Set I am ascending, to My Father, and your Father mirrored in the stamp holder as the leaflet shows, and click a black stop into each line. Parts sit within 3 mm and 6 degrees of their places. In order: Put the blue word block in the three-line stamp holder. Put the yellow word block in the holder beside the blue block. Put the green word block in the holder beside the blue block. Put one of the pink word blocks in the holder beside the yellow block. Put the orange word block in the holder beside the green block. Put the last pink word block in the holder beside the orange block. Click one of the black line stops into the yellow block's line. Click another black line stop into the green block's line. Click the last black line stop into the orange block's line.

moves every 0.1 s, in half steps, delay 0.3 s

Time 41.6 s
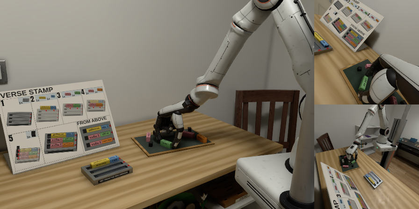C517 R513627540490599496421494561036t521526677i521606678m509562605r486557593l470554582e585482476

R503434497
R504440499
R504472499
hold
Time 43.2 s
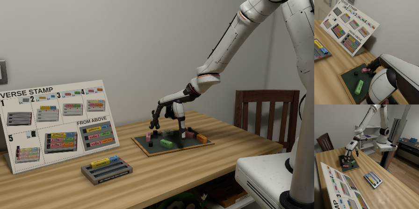C517 R513615540490599496421494561132t521487676i532644679m507636678r486557594l470555585e590477469

hold
R500496498500514498500t500509502i500497501m500497500
R497494497499530494500t500515502i500491501m500491500
R497492497498544492500t500516501i500488501m500488500
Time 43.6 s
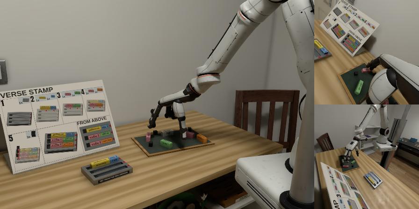C517 R513615540490599496421494561136t521485675i534649677m509649678r486557594l470555585e590477469

R497490495496554493500t500511500i500490500m500488500
R498490490498560492500t500510499i500490499m500488500
R500490490500566492500t500512500i500490500m500488500
R499488488502568491500t500514500i500489500m500488500
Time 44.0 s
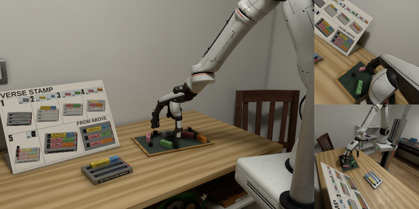C517 R513614540493600496439499579115t521501677i534637679m509638678r486557594l470555585e589476466

R503490485502570491500t500512500i500488500m500488500
R504494481503570493500t500509500i500489500m500488500
R505498478505572493500t500509500i500489500m500488500
R505504478505566493500t500508500i500488500m500488500
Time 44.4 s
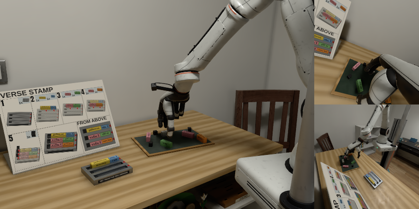C517 R513612538496600498485501599085t521516677i534623678m509622678r486557594l470555585e584475460

R503508479505558493500t500508500i500488500m500488500
R504512483505548493500t500509500i500487500m500488500
R503512487503538495500t500509500i500487500m500488500
R504510491502526498500t500509500i500487500m500489500
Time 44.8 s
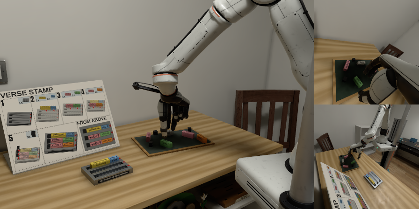C517 R514612534500600503536497593058t521527677i534607678m509606678r486557594l470555585e574479459

R503506495502516498500t500510500i500494500m500495500
R503502497500508498500t500501499i500498499
R502500498500504498500t501511497i499492498m499493498r500500497l500500498
Rt500503500i500499500m500498500r499500500l501500500
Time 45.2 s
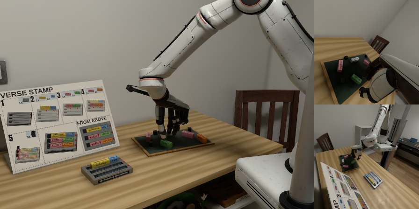C517 R514615532504600505559494581031t521538677i534591678m509591678r486557594l470555585e566485461

Rt501507499i500498500m500497499r500500499l500500499
Rt499495502i500503501m500502501r500500501l500500501
Rt499498501
R502500502
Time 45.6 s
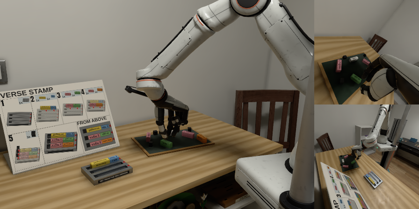C517 R514615532505600505561493579019t522546676i533587678m509587677r486557593l470555584e565486461

R498510521
R495520540
R495528540
R496528529500500502500
R498528517
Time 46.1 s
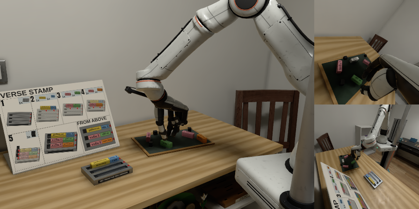C517 R514617535506600505561493579023t521544677i533588678m509588678r486557594l469555584e564487462

R501524506
R502518498
R502510498
hold
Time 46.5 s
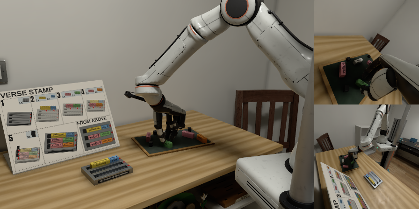C517 R513624541505600504561493579023t521544677i533588678m509588678r486557594l469555584e560492468

R504500499
hold
Rt500505500i500495500m500495500
hold
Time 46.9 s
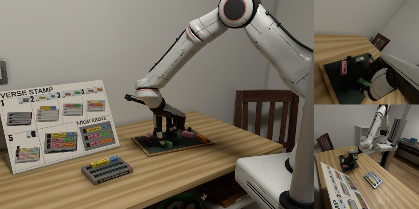C517 R513626540505600505561493579023t521544677i533588678m509588678r486557594l469555584e559494468

Rt500502500i500498500m500499500
Rt501506498i500498499m500498499r500500499l501500499
Rt501513496i499494498m500495497r500500496l501501496
Rt502519494i499491497m500491496
Rt502519494i498490497m499490496r500500496l501501496
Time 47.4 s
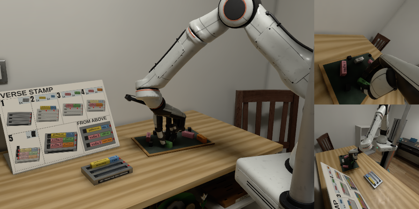C517 R513626540505600505561493579016t521547677i533585678m509585678r486557594l469555584e559494468

Rt502519493i498490496r500500496l501501497
Rt502520493i498489496r500501496l501501497
Rt502519494i499490497r500501496l500501497
Rt502520494r500501496l500501497
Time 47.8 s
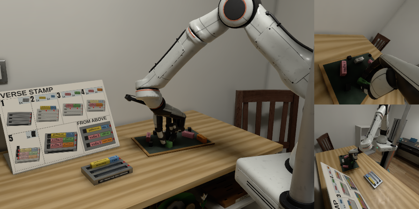C517 R513626540505600505561493579013t521550676i533584678m509584677r486557589l470556580e559494468

R502494498
R502482498t502519494m500491496r499501496l500501497
R502468498t502517495
R504456499t501516495i498491497m500492497r499502498l500501498
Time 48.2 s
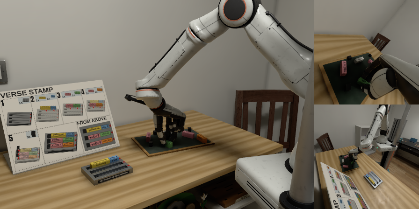C517 R513626540505600505561493579013t521550676i534584678m508584677r486558584l470558576e559494468

R494448489503492503500t501515495i498492497m500493497r500502499
R470440468511476514500t501514495r500502499
R445442445519460520500t501514496i499493498r500502499
R428454424519448522500
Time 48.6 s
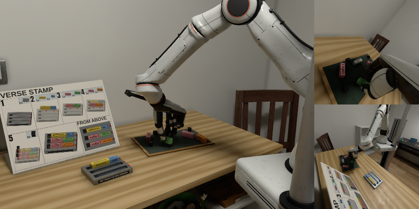C517 R513620540505600505561493579013t521550676i534584678m509584677r486559580l469559573e562491467

R419470413515440519500t502516495i499492497
R414482408513434513500i499492497
R416494406511432506500t502515495
R414504400509428494500
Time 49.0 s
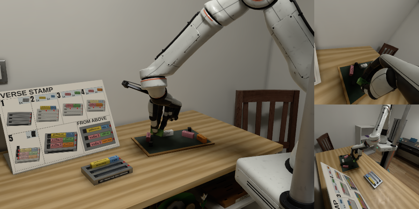C517 R501609530489598515538490592013t521550676i533584678m509584677r486561580l469560572e570480455

R419512403509430486500
R430524413511436483500
R443532429509446484500
R460536449507460484500
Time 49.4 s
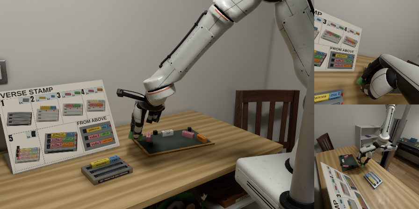C517 R481607510479597515489482598013t521550676i534584678m509584677r486561579l469560572e573477447

R472534465504472489500
R483526477501482494500
R494514489502490498500
R497506497500494500500
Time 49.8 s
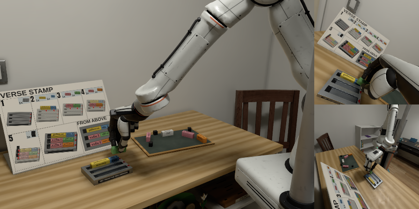C517 R468614494487598515449481584013t521550676i534584678m509584677r486561579l469560572e567480445

Rt502516495
hold
R502498500
hold
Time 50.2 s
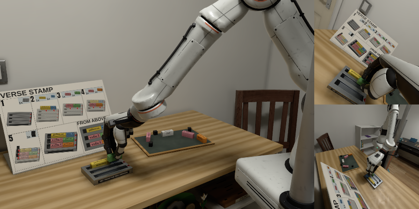C517 R466618491490598515440482578013t521550676i534584678m509584677r486561579l469560572e564482445

hold
R504512499508500507500
R508526498513500513500
R509528496516500515500
R505516495513500512500
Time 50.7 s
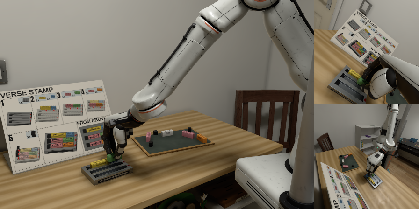C517 R466618491489598515440481578013t521550676i534584678m509584677r486561579l469560572e564482445

R503510495508500507500
R503504497
R508502498498500500500
R508500498495500497500
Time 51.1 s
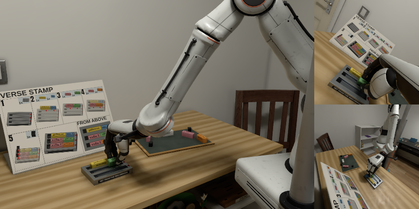C517 R466623491480595525442468575013t521550676i534584678m509584677r486561579l469560572e559486444

R503500503488500490500
R497500507482500485500
R497500507482500485500
R499500506488500490500
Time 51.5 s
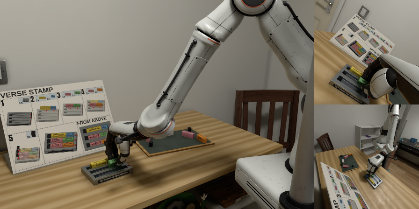C517 R467624491481596523442471576013t522550676i534584678m509584677r486561579l469560572e559486444

R503500505493500495500
R505498505
hold
R502498500500500500500
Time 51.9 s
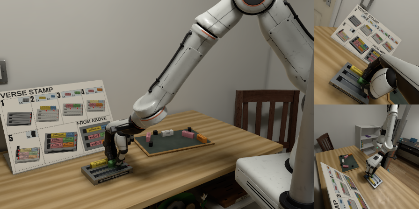C517 R467625492490599512440484579013t522550676i534584678m509584677r486561579l469560572e560485447

R502498500
hold
hold
hold
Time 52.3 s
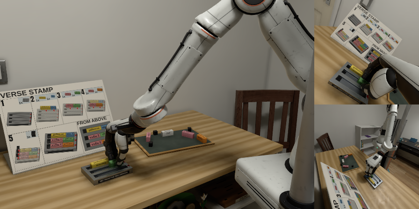C517 R467625492490599511440485579013t522550676i534584678m509584677r486561579l469560572e561485447

Rt501508498i499496499m500496499
Rt500501500i500499500m500499500
R500498500t500499500i500501500m500501500
Rt500499500i500502500m500502500
Rt500499500i500503500m500503500
Rt500499499m500503500
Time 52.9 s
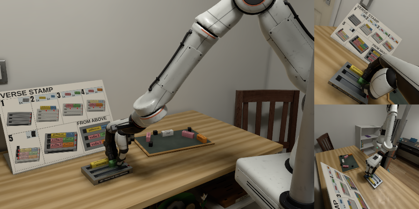C517 R467625492490599511440485579014t522549676i534584678m509584678r486561579l469560572e561485447

Ri500503500m500504500
hold
Ri500503500m500504501
hold
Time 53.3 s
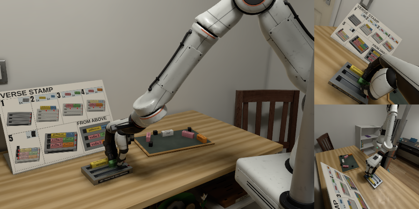C517 R467624492490599511440485579018t521547676i534586678m509585677r486561579l469560572e561485447

R500496500i501503501m500504502
R500494500
R501486504497500505500
R502478508492498510500m501503501r501500500l499500500
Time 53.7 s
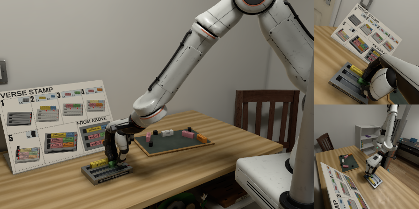C517 R467625492490599511440485579019t521546676i533587677m509586676r486561579l469560572e561485447

R501480512492498512500i500499500m501500500r501499501l500499501
R497486515495500507500t500499501m500499500r501496504l501497504
R492494518t500498501r499497509l502496506
R488498519r499500507l501498507
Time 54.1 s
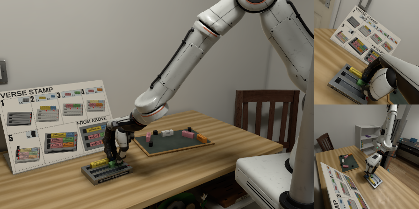C517 R466621493486599508440485579022t521546676i534589678m510590678r487561580l468559572e564483448

R493504514r499499504
R495504507r500500503l500500502
R500504502r500500503l500500503
Rr500500503
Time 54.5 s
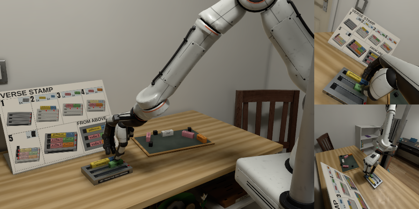C517 R464621496484599506441485579023t521545676i534588678m509589678r486558587l470556579e563483450

Rr500500503l501500503
hold
Rr500500502
R502492500
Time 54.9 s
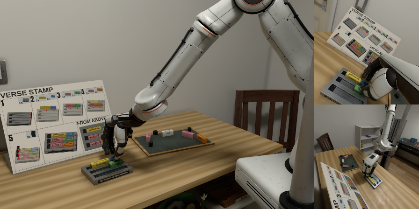C517 R464621497484598506441485579023t522545676i534588678m509589678r486558592l469556583e562484450

R502478500t499499500
R503456516502496500500
R506436544506490499500
R510426574508486498500
R514424593508482498500
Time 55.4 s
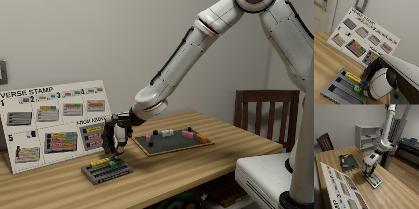C517 R464619497484598507440485579023t521544677i534588678m509589678r486557594l470556585e565482450

R517426605510478498500
R523436612512472497500
R536458617509466494500
R553484617506460490500
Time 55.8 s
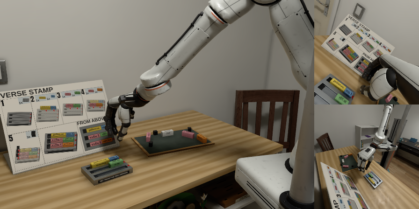C517 R466603515484598510431482570023t521544676i534588678m509589678r486557594l470556585e574478455

R564510613503454487500
R572534603499452488500
R577550589494454489500
R574556574492458492500
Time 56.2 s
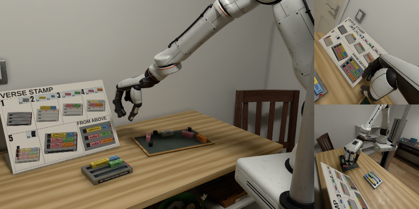C517 R473597537487598512415483550023t521544676i534588678m509589678r486557594l470556585e579479463

R564554556493466495500
R552546542493474497500
R539532528496482499500
R529520518498488498500
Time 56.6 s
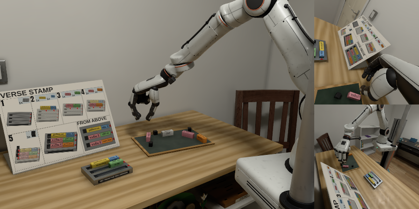C517 R489607556492600505402492518023t521544676i534588678m509589678r486557594l470556585e580488482

R516510509498494498500
R507504505
R504502501500500500500
hold
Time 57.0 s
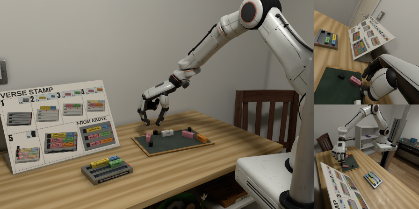C517 R498615563493600500400493502023t521544676i534588678m509589678r486557594l470556585e581496492

hold
hold
R488510482
R474522467502500498500
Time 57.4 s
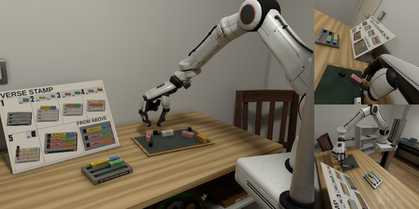C517 R499616563493600500400493501023t521544676i534588678m509589678r486557594l470556585e581497493

R474530465502500498500
R482528475
R493528487
R501526494
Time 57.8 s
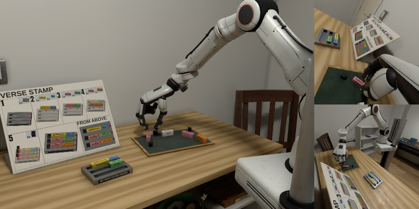C517 R495619559495600500400495501023t521544676i534588678m509589678r486557594l470556585e579497492

R502518498
R502510500
hold
hold
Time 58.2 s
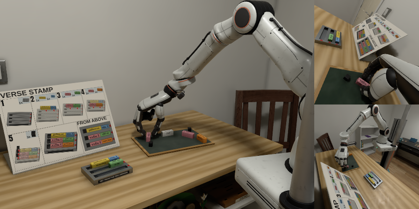C517 R494625557495600500400495501023t521544676i534588678m509589678r486557594l470556585e576499493

hold
Rt500505500i500495500m500494500
hold
Rt500505500i499496500
Rt501503499m500498499
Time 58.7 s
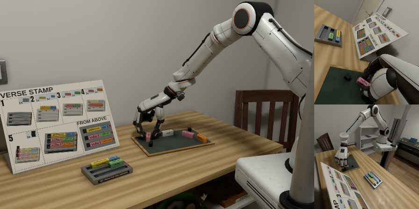C517 R493626557494600500400494501023t521544676i534588678m509589678r486557594l470556585e576500493

Rt502512496i499495498m499494497r500500496l500500497
Rt502519493i498491496m499491495l501500496
Rt501517495i499492497r500500496l501501496
Rt501518494i498490497m500491496r500500496l501501496
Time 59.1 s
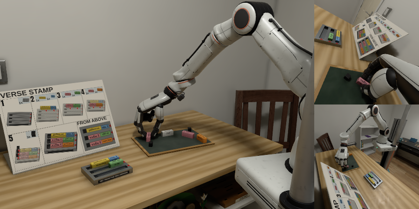C517 R493626557494600500400494501015t521548677i534584678m509584678r486557594l470556584e576500493

Rt502521493i498489497m499490496r500500496
Rm499490496r500501496l500501497
Rr499501496l500501497
R502492500t502519494i499490497m500491497r499501496l500501497
